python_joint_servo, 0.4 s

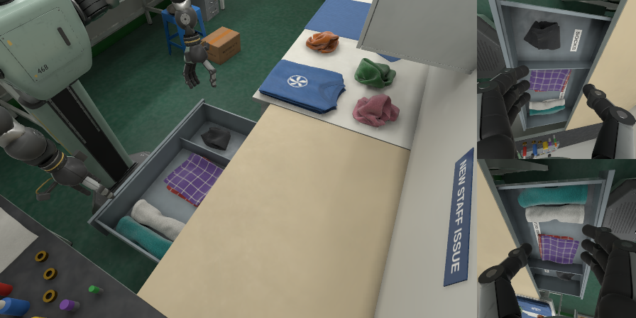R joints 118 61 -119 128 -66 0 -25, 467 -251 937, 22 14 -97, -97 0 -22, 74, tips 0 -46 145, 23 45 147, 0 45 147, -23 45 147. L joints 121 70 -119 125 -66 3 -35, 480 295 953, 26 -20 -95, 97 5 25, 79, tips 0 49 145, 23 -47 147, 0 -47 147, -23 -48 147. Torso joints 693. Base. Camera 1040 -358 1592, -32 49 -81, 87 49 -4
right.servo_j([2.067, 1.061, -2.078, 2.238, -1.155, -0.001, -0.440])
right.gripper.move(0.074)
right.move_thumb(0.000, -0.046, 0.145)
right.move_index(0.023, 0.045, 0.147)
right.move_middle(0.000, 0.045, 0.147)
right.move_ring(-0.023, 0.045, 0.147)
left.servo_j([2.105, 1.230, -2.073, 2.181, -1.159, 0.053, -0.603])
left.gripper.move(0.079)
left.move_thumb(0.000, 0.049, 0.145)
left.move_index(0.023, -0.047, 0.147)
left.move_middle(0.000, -0.047, 0.147)
left.move_ring(-0.023, -0.048, 0.147)
torso.move(0.693)
base.move(0.000, 0.000, 0.000)

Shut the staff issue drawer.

left.gripper.move(0.080)
left.move_thumb(0.000, 0.050, 0.145)
left.move_index(0.023, -0.048, 0.147)
left.move_middle(0.000, -0.048, 0.147)
base.move(-0.014, 0.000, 0.000)
